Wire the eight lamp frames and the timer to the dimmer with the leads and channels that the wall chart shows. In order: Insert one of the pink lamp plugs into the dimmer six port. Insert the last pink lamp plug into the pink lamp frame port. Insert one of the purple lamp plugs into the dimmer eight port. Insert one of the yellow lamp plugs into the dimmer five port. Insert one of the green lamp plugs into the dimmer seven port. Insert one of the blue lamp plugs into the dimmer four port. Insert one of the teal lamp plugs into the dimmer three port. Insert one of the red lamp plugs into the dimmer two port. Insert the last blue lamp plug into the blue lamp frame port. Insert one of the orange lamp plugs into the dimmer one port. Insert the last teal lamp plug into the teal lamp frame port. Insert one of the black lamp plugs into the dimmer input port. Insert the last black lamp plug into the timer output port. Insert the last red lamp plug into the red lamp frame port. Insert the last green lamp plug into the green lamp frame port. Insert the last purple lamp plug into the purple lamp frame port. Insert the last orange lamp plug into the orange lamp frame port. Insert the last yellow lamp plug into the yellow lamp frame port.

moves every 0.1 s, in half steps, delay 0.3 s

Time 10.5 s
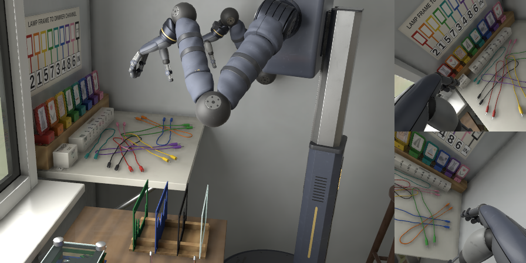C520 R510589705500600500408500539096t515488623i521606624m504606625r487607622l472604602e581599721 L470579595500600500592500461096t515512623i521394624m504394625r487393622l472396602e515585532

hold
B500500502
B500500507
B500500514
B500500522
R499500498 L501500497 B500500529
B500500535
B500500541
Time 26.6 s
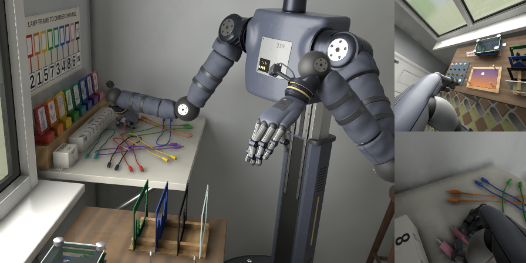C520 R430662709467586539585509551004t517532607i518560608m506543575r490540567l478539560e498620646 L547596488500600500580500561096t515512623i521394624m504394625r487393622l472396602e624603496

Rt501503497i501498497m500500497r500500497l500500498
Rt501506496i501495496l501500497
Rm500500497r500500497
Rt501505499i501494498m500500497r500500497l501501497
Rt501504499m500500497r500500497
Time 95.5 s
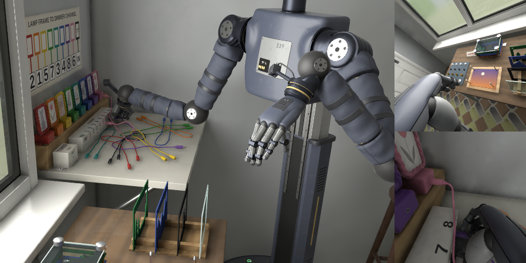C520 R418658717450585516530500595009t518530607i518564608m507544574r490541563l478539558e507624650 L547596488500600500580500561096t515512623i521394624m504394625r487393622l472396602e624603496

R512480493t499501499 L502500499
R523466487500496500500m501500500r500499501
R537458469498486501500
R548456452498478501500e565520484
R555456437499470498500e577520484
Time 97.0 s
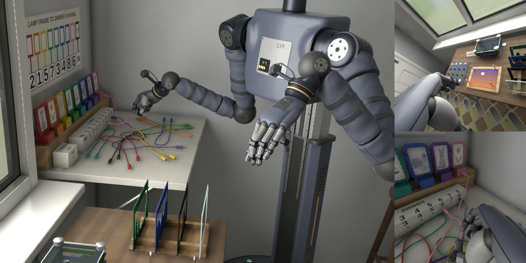C520 R447641679458586472448502585008t517531606i518563608m507543575r490540566l479539560e558624671 L547596489500600500580500561096t515512623i521394624m504394625r487393622l472396602e624603496

R532510432497432497500e518442587
R532512432497432499500
R532512432499432498500
R532510430499434496500
R531510429499434496500
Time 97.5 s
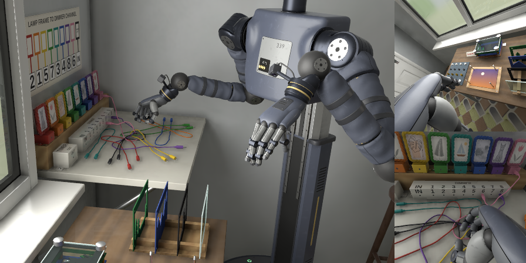C520 R457644659485586452408505538008t517531606i518563608m507543575r490540566l479539560e565610693 L547596489500600500580500561096t515512623i521394624m504394625r487393622l472396602e624603496

R531512429499434496500
R530512431499434498500
R530514431501436497500
R530516431501440497500
R527524441501454497500
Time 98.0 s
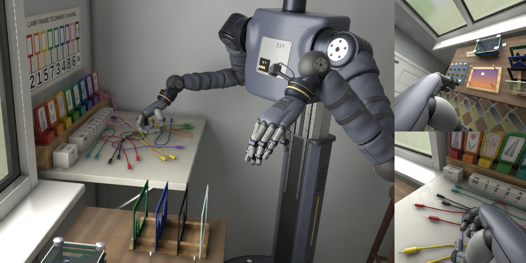C520 R467647640518586453403508477008t517531606i518563608m507543575r490540566l479539560e551597710 L547596489500600500580500561096t515512623i521394624m504394625r487393622l472396602e624603496

R523532453499468498500
R516530468500482500500
R508520482500492500500
R504510492
R501504497
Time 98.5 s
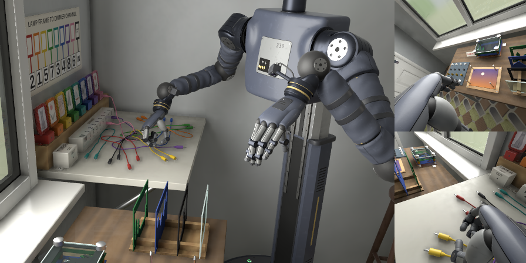C520 R475653626535586464418509443008t517531606i518563608m507543575r490540566l479539560e535596712 L547596488500600500580500561096t515512623i521394624m504394625r487393622l472396602e624603496

hold
hold
R507510491
R513520482
R514528480
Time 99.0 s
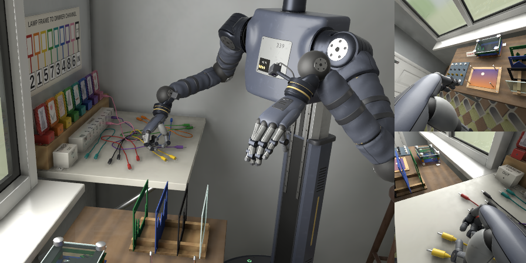C520 R475655625536586464419509442008t517531606i518563608m507543575r490540566l479539560e534597711 L547596489500600500580500561096t515512623i521394624m504394625r487393622l472396602e624603496

R513532482
R508528488
R504520494
hold
R503508501t500500501
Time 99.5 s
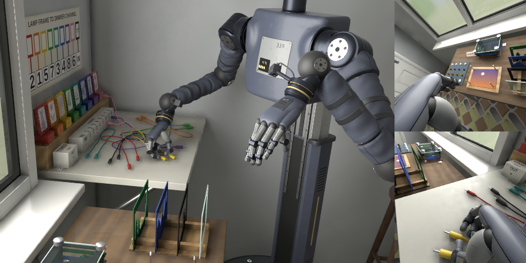C520 R479662621536586464419510442008t517531606i518563608m507543575r490540566l479539560e535601708 L547596488500600500580500561096t515512623i521394624m504394625r487393622l472396602e624603496

hold
hold
Rt499504500i500496500
Rt499505500
Ri500495500
